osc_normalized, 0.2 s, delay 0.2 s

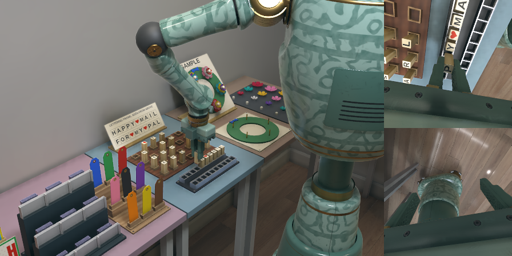R 379 -161 85, 0 0 -100, 0 -100 0, 110. L 128 424 76, 0 0 -100, -58 -82 0, 15. Base. Camera -1210 314 924, 87 8 -49, 10 -99 1

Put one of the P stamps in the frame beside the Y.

[0.000, 0.000, 0.000, 0.000, 0.000, 0.000, -1.00, 0.001, -0.002, -0.078, 0.000, 0.000, 0.000, 1.00, 0.000, 0.000, 0.000]
